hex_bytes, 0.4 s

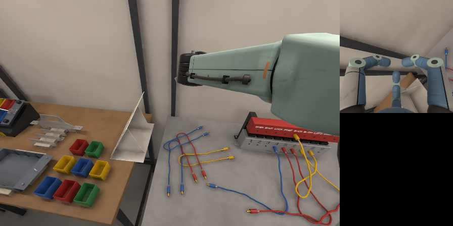R 90 264 571, 13 44 89, -6 90 -43, 28, tips 0 -22 133, 19 11 133, -19 11 133. Base. Camera 1565, 0 66 75, 100 0 0

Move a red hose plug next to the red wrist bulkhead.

8A1A707FE7E6A499D0CCC8008008008008008008008008007FE7FC800
